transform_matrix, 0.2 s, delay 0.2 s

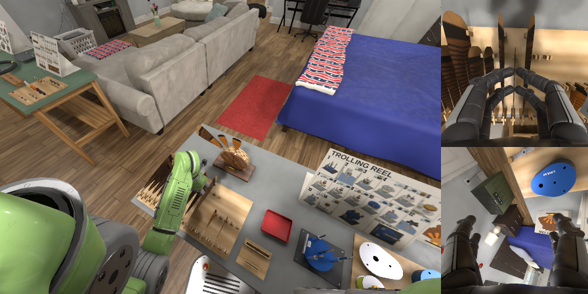R 180 -760 276, 11 -63 -77, 63 64 -44, 126, tips 18 -74 147, 18 74 147, -18 74 147, -18 -74 147. L 401 178 90, 10 -3 -99, -31 -95 0, 2, tips 19 10 146, 18 -8 145, -18 -8 146, -18 8 145. Base. Head 12 52. Camera 105 14 811, 60 13 -79, 21 -98 0
right matrix: -0.767 0.632 0.113 0.180 0.435 0.641 -0.632 -0.760 -0.472 -0.435 -0.767 0.276; gripper: 0.126; thumb: 0.018 -0.074 0.147; index: 0.018 0.074 0.147; middle: -0.018 0.074 0.147; ring: -0.018 -0.074 0.147
left matrix: 0.947 -0.306 0.097 0.401 -0.304 -0.952 -0.033 0.178 0.102 0.002 -0.995 0.090; gripper: 0.002; thumb: 0.019 0.010 0.146; index: 0.018 -0.008 0.145; middle: -0.018 -0.008 0.146; ring: -0.018 0.008 0.145
base: 0.000 0.000 0.000
head: 0.208 0.906

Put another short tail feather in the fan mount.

right matrix: -0.766 0.632 0.113 0.179 0.435 0.641 -0.632 -0.760 -0.472 -0.435 -0.766 0.276
left matrix: 0.944 -0.314 0.098 0.402 -0.313 -0.949 -0.032 0.177 0.103 0.000 -0.995 0.086; gripper: 0.007; thumb: 0.019 0.011 0.147; index: 0.018 -0.012 0.147; middle: -0.018 -0.012 0.147; ring: -0.018 0.012 0.147
base: 0.000 0.000 0.001
head: 0.207 0.906
